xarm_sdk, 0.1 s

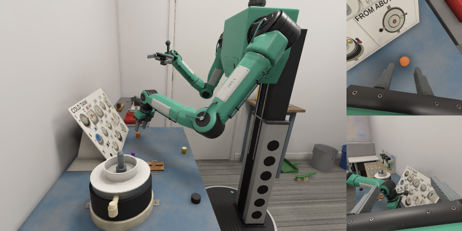R 515 -224 432, 44 89 -8, 88 -42 21, 110. L 599 -21 64, 28 -25 -93, -66 -75 0, 43. Base. Camera 466 941 471, -5 -95 -32, -100 4 4
right.set_servo_cartesian([514.6, -224.2, 431.7, 111.3, -77.2, 132.8])
right.set_gripper_position(850)
left.set_servo_cartesian([599.2, -20.8, 64.1, 179.9, -21.9, -41.6])
left.set_gripper_position(331)
base.move(0.0, 0.0, 0.0)

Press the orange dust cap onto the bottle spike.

right.set_servo_cartesian([514.8, -224.2, 431.7, 111.3, -77.1, 132.8])
left.set_servo_cartesian([599.4, -20.4, 64.0, 179.9, -21.9, -41.6])
base.move(0.1, 0.1, 0.0)
